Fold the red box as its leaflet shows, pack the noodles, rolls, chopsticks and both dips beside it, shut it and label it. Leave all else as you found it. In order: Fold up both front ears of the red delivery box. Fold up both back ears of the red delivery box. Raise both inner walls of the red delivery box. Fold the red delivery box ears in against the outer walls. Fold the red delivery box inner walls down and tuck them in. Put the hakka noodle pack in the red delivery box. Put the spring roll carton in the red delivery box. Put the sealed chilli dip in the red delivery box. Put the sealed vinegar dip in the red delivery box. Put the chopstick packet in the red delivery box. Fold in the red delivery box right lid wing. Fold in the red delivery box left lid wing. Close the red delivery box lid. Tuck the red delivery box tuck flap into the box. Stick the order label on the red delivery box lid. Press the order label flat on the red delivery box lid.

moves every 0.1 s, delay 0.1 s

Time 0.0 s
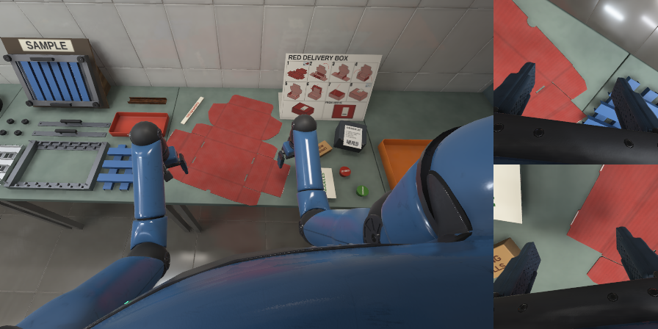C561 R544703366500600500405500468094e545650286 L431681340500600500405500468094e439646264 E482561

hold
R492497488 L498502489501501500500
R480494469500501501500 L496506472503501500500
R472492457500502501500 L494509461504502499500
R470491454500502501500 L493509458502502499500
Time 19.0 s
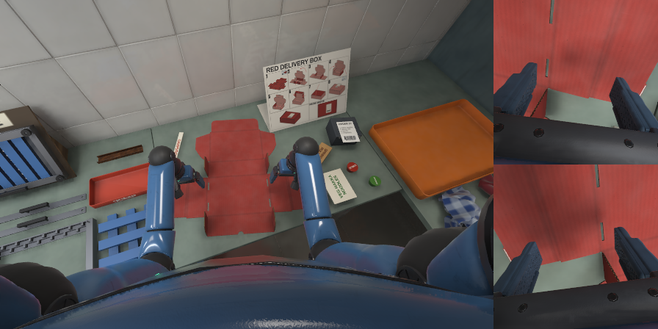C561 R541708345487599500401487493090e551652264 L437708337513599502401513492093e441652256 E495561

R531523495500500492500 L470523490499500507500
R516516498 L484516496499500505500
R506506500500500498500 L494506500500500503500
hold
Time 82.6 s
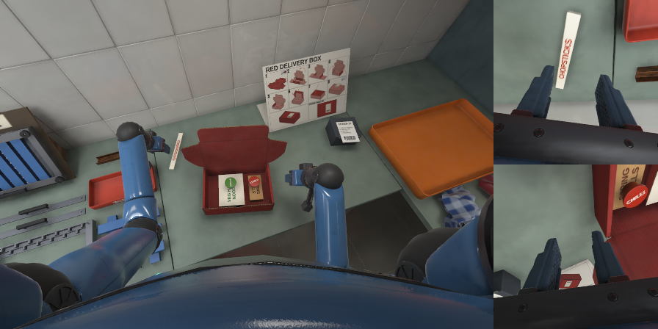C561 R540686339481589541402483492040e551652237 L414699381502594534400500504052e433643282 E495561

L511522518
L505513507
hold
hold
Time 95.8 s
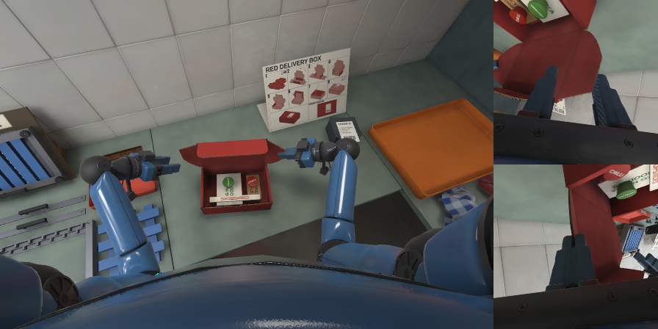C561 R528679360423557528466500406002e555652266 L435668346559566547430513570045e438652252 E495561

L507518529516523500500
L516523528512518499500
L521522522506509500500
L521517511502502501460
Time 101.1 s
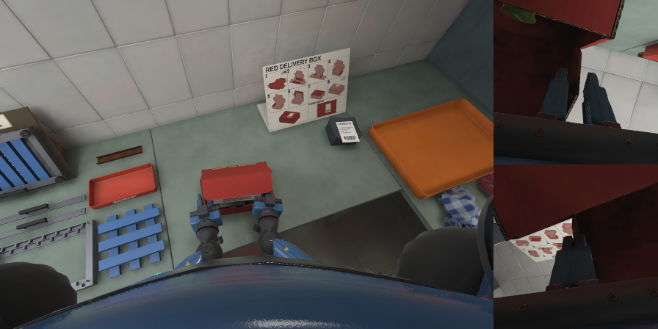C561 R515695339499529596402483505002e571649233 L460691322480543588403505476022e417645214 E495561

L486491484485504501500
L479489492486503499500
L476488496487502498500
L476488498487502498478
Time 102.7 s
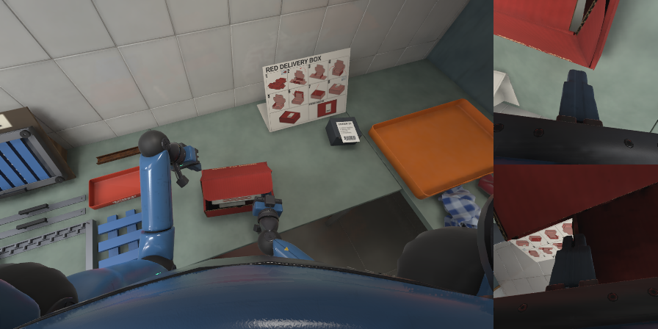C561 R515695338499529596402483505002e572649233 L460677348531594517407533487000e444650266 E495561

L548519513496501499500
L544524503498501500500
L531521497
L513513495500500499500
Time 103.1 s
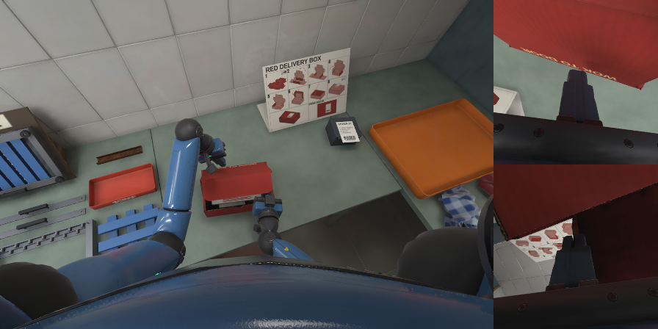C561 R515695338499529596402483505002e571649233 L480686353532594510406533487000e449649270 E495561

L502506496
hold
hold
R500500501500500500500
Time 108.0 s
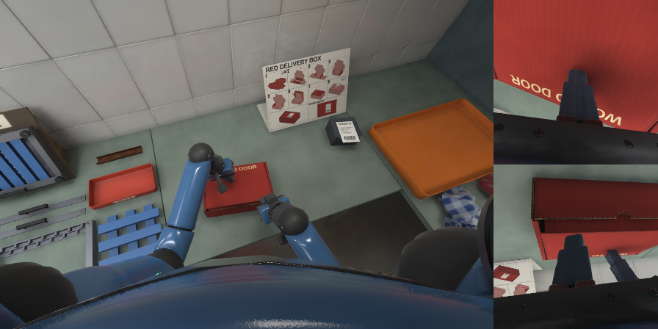C561 R518690320475580554409499459000e567645217 L483701344532594511407534486000e447651260 E495561

R553484513503510500500 L500511499
R537489509502507500500 L500509499
R516496504 L500509499
L500509499
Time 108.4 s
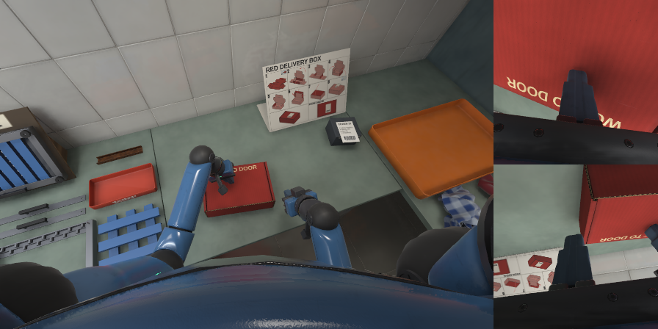C561 R534685325479578558406499467000e556644211 L483703345533594512407534486000e448651261 E495561

hold
hold
hold
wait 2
R499500502
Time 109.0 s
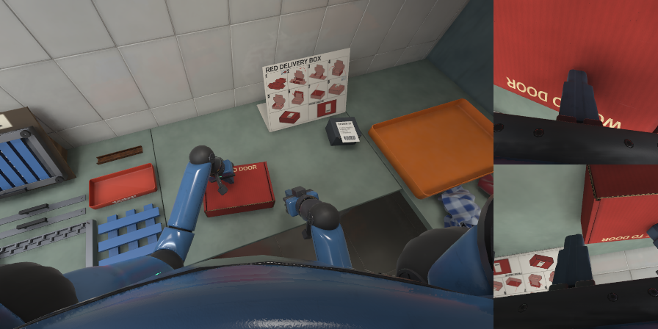C561 R534686325480578559406500467000e556644211 L483703345533594511407534486000e448651261 E495561

hold
hold
R507501527501497495530 L495486491500500501540
R513501551503494491500 L488466482502499502500
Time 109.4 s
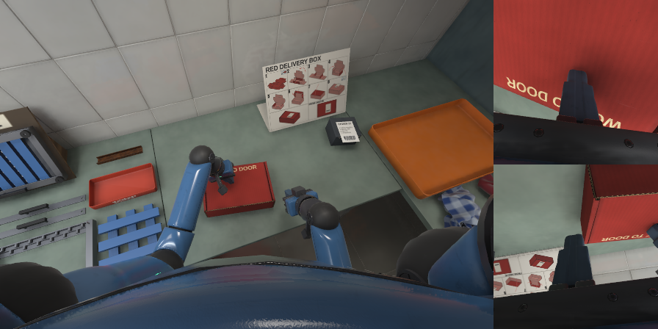C561 R534686326480579558406501467000e555646216 L483702345532594511407534486000e447652259 E495561

R515499560504494490500 L473467478507498504500
R516499557504493489500 L457480473510497507500
R520500554504492488500 L449488469511496508500
R525501551504491487500 L448491469512496508500
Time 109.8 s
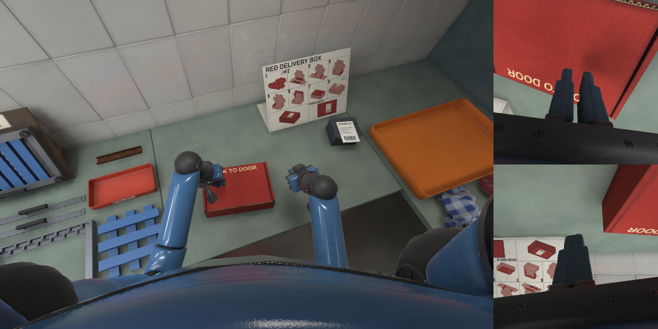C561 R541686351486578561411518457000e551652238 L469690333525594523405528486026e443653239 E495561

R534504545505488486500 L448492470512496509500
R544508537505485484500 L450492472512496509500
R552511527504484482500 L459494477510497507500
R555511520504483482500 L470495483507498505500
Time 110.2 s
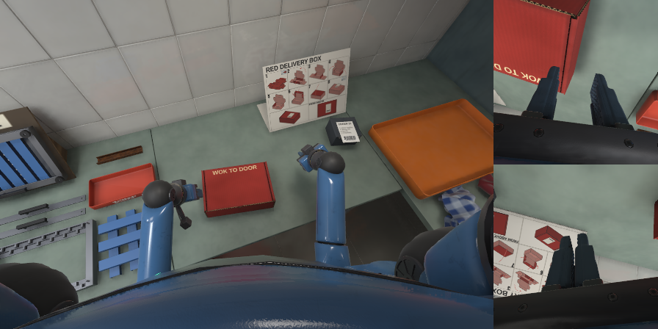C561 R558688370490576564428539443022e552653255 L447687320512591540403520485040e446650217 E495561

R556512516504482482500 L484497491
R557512516504482482500 L495499498501499502500
R557513516504482481500
R556513517504483481500
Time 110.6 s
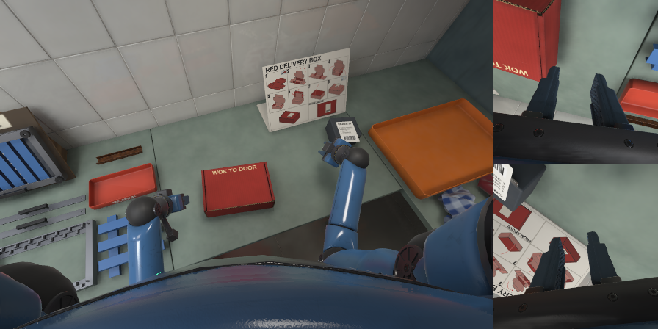C561 R582693378492574567460559430030e558652267 L441686317508589544403517484040e448649214 E495561

R556512516504483482500
R554511515504483483500
R544509512503486486500 L500500499
R531506508502490489500
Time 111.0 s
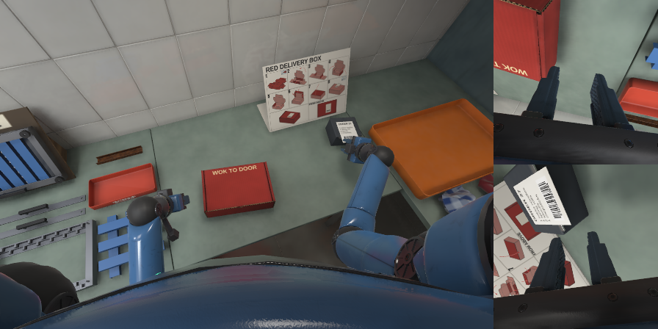C561 R606699386493571570495569428030e569647278 L441686317508589544403517484040e448649213 E495561

R516503504501495494500
R504501501
hold
hold
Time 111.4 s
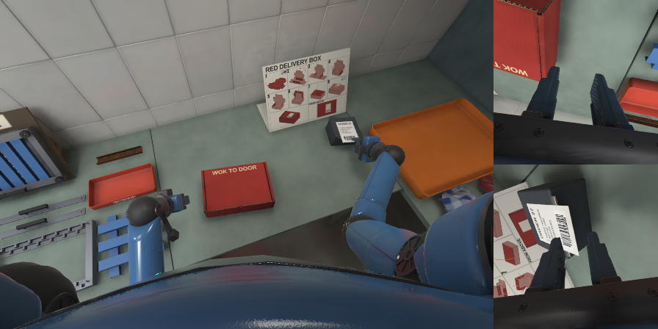C561 R612700387494571570505570429030e571646281 L441686317508589544403517484040e448649213 E495561

hold
hold
R501500499
hold
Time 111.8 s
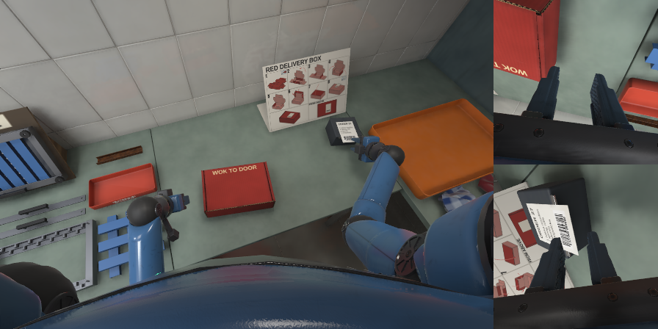C561 R612700387494571570505570429030e571646281 L441686317508589544403516484040e448649213 E495561

R500500499
hold
hold
hold
R500506507507500500500
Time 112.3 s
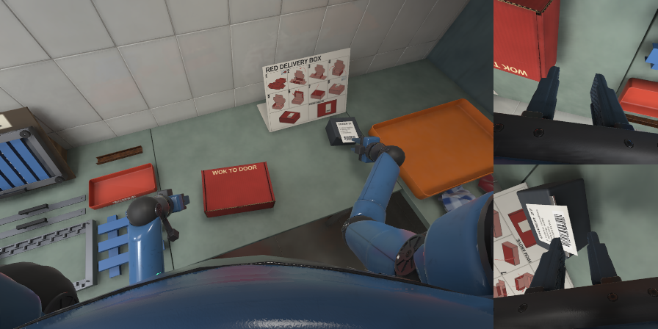C561 R612700387494571570505570429030e571646280 L441686317508589544403517484040e448649213 E495561

R500511513513500500500
R500510516511500500500
R500505518508500500500
R499502516505500500500
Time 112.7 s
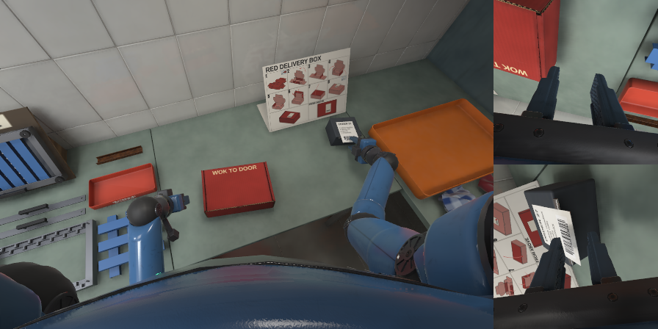C561 R612704394494559581505581441030e573644284 L441686317508589544403517484040e448649213 E495561

R499501511502500500470
R500496505
R499493501
R499492500
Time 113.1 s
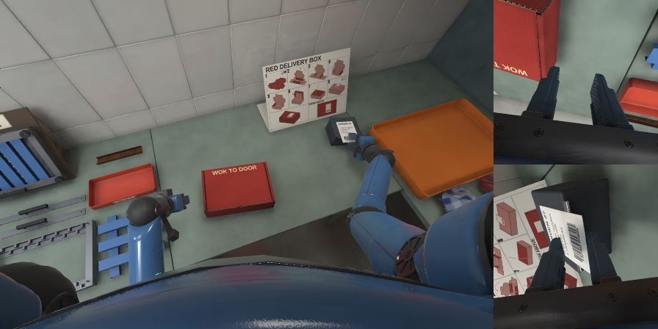C561 R612703397494557582505582443016e574643286 L441686317508589544403516484040e448649213 E495561

R500494500
R500497499
R500497499499500500500
R499484502492500500500
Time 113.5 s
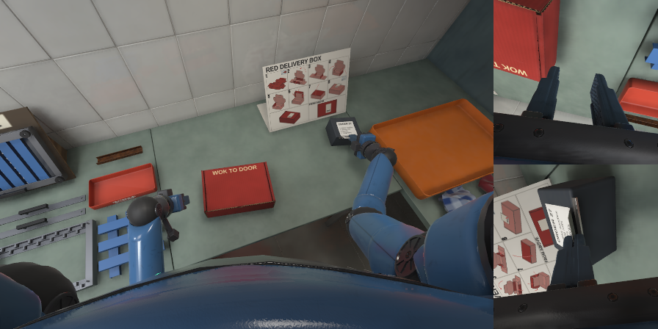C561 R612701397494558581505582442000e574643285 L441686317508589544403516484040e448649213 E495561

R499469505485500499500
R499463507484500499500
R500460507485501499500
R500460508486500499500
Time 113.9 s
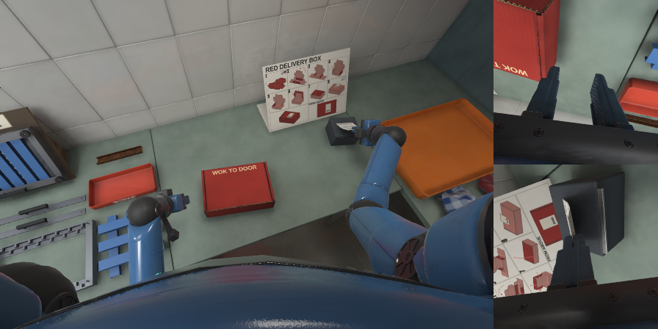C561 R612683400496576565506565424000e575640292 L441686317508589544403517484040e448649214 E495561

R500463508488500499500
R500477505493500500500
hold
hold
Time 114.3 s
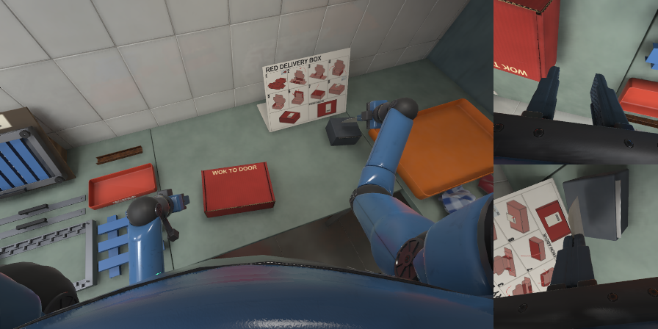C561 R611676402496582558506558419000e576636298 L441686317508589544403516484040e448649213 E495561

hold
hold
R474499494499499500500
R448499487498498500500
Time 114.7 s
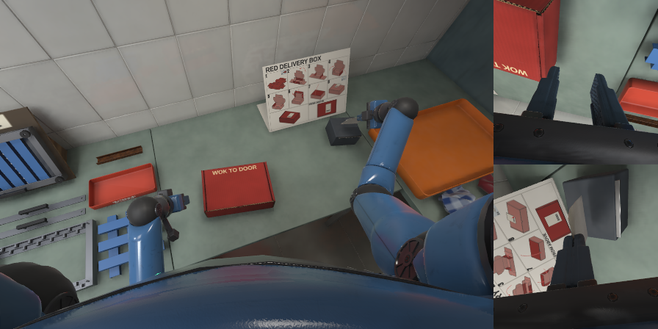C561 R607675401495582557507557418000e574637296 L441686317508589544403516484040e447649213 E495561

R439499484498497499500
R439498484499497499500
R439499484499497500500
R440500485498497501500
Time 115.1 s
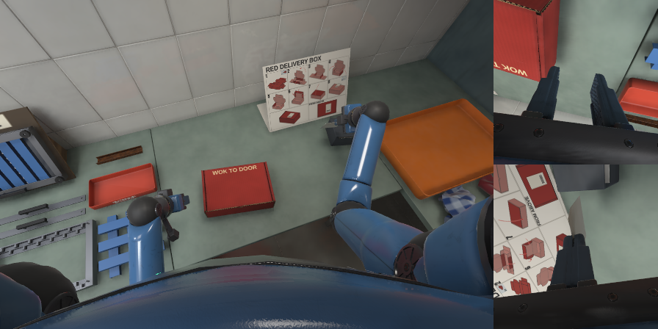C561 R581675394494583555511556418000e562645287 L441686317508589544403517484040e448649214 E495561

R441500485
R441500483499498500500
R443500477500498500500
R445500472502498501500
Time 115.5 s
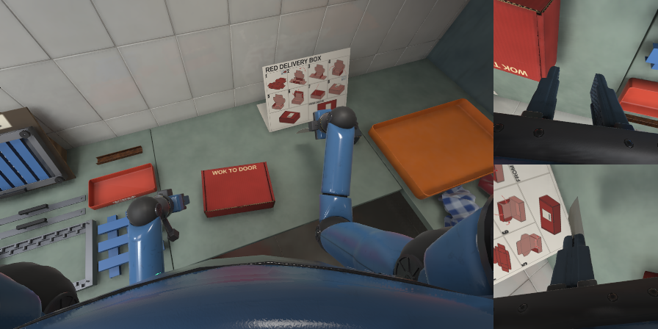C561 R555675385493584554513554417000e553649277 L441686317508589544403516484040e448649213 E495561

R448501468504499501500
R451502465505499501500
R452503463505499502500
R453502463505500502500
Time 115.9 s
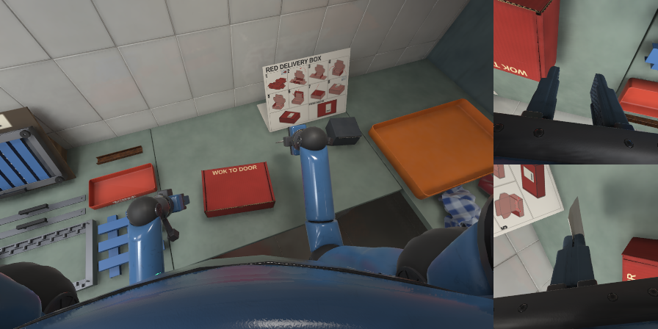C561 R533676370491580559513560421000e550653260 L441686317508589544403516484040e448649214 E495561

R453502463506500501500
R452503463506499501500
R452503463505499501500
R453503464505500502500
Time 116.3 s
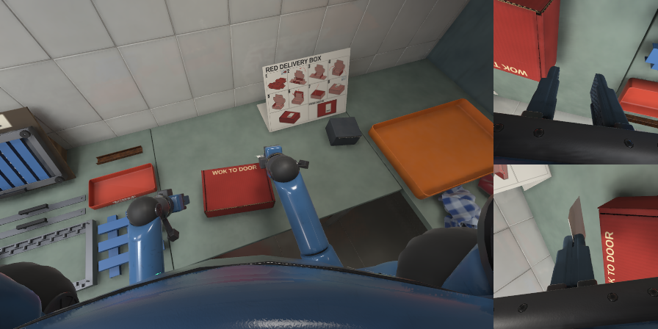C561 R512676353490574566513567427000e554653246 L441686317508589544403516484040e448649213 E495561

R453505464507500502500
R457507466510499502500
R472512476512499502500
R489515488513500503500
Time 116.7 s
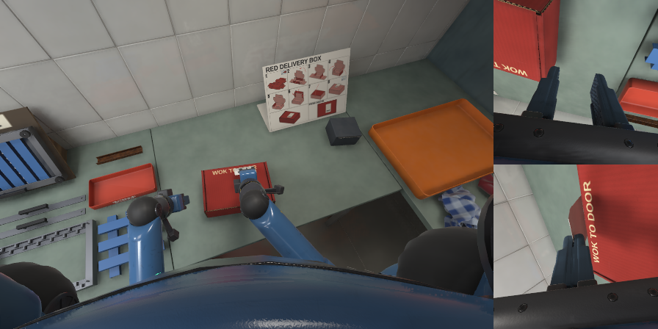C561 R494681339488561578510579440000e561652242 L441686317508589544403517484040e448649214 E495561

R497510495509499502500
hold
R500501500
hold
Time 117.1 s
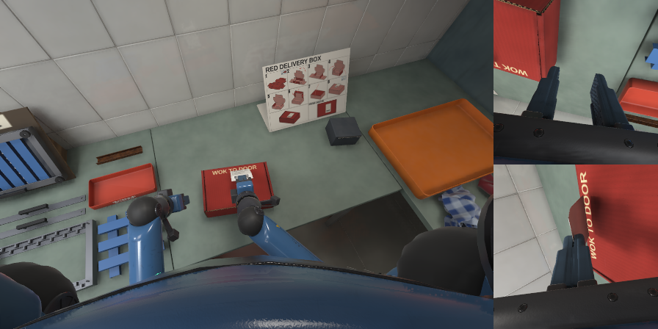C561 R494682338487557581510582444000e564652240 L441686317508589544403516484040e448649213 E495561

R500502500
R500508500
R500515499
R501520494
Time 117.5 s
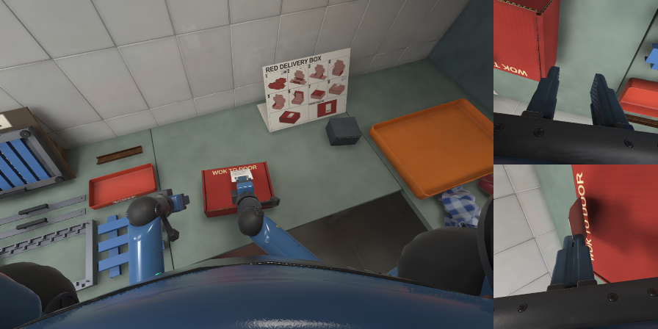C561 R494686338487557581510582444000e564652240 L441686317508589544403517484040e448649213 E495561

R502523488
R502522488498500500500
R502521491496500500500
R501518494494500499500
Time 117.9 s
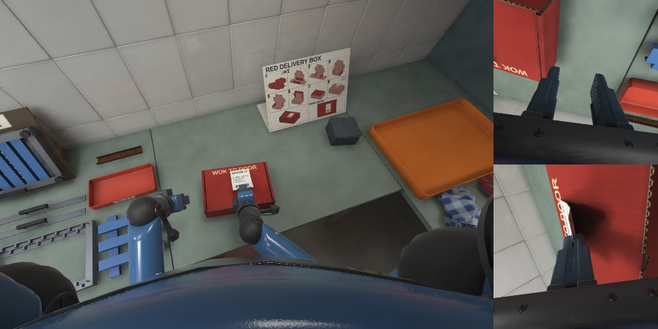C561 R494696333487559579510581442000e566651240 L441686317508589544403516484040e448649213 E495561

R500515497493500499500
R500510499494500499500
R500506499496500499512
R500505499497500500500
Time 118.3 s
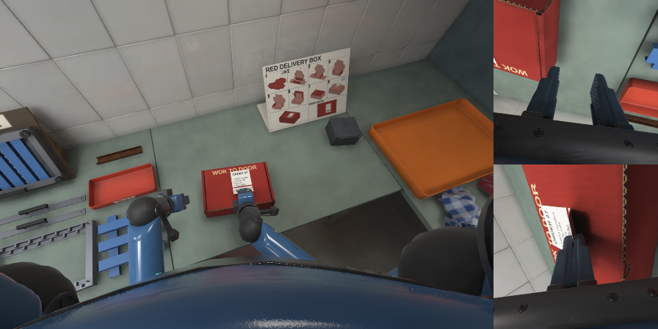C561 R495700332488565575511576436000e565652240 L441686317508589544403516484040e448649213 E495561

hold
hold
hold
R499501500499500500500
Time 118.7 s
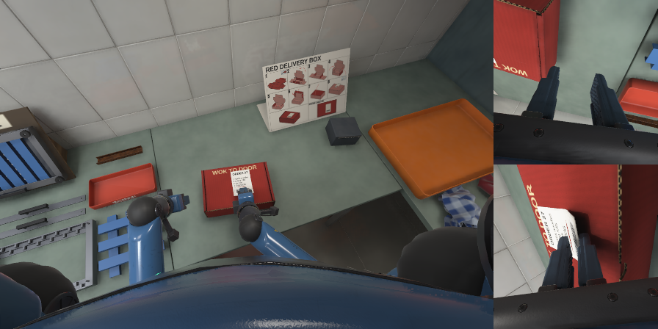C561 R495701332488566574511575435012e565652240 L441686317508589544403517484040e448649213 E495561

hold
R500500500
R500498499500500500500
R501493493503500500500
R502488486505500501500
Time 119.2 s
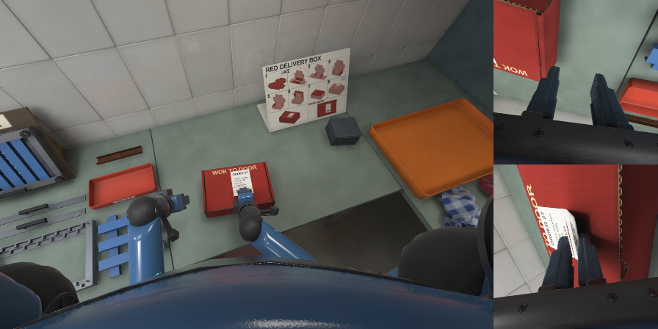C561 R495700331488566574511575435012e566651240 L441686317508589544403517484040e448649213 E495561

R503486482505500501500
R503486482
R502492489
hold
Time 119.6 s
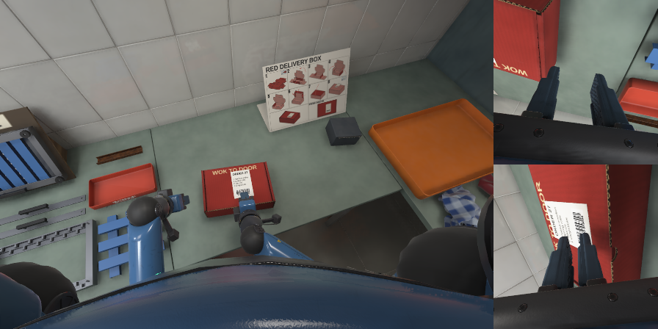C561 R496695324487562578510579439012e572650239 L441686317508589544403516484040e448649214 E495561

hold
hold
R500499500
R500496504493500499540
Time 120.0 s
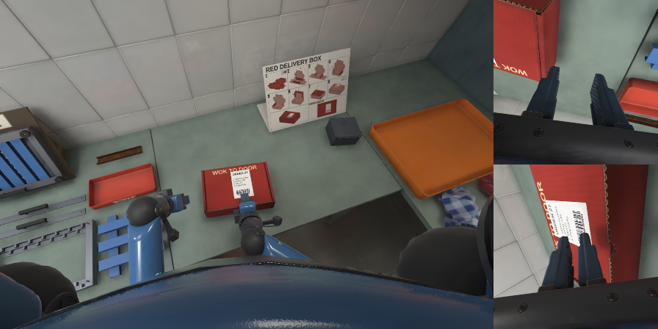C561 R496695324488562578510579439012e572650238 L441686317508589544403517484040e448649213 E495561

R499491512480501497500
R496489518470501495500
R495493520466500495500
R495501521466499495500
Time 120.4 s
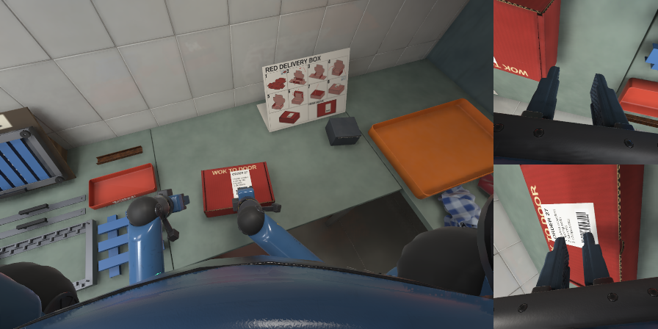C561 R495691330492584554513554417035e554653247 L441686317508589544403516484040e447649214 E495561

R496510522467499494500
R497519521470500495500
R498526516477500496500
R499526509486500498500
